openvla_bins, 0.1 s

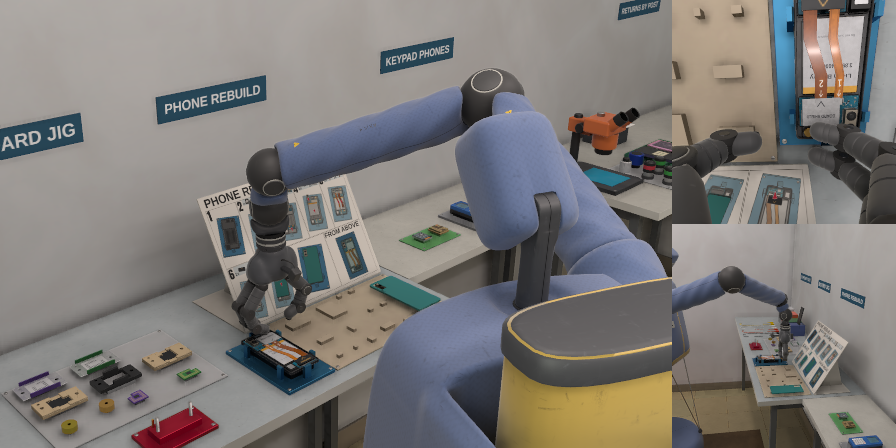R -126 205 1783, 2 91 41, -79 27 -55, 51, tips 0 -35 159, 15 37 163, -15 39 164. Base. Camera 935, 1 -92 -40

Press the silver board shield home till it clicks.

127 129 130 128 127 127 80 128 128 128 128 128 128 128 128 128 128 128 128
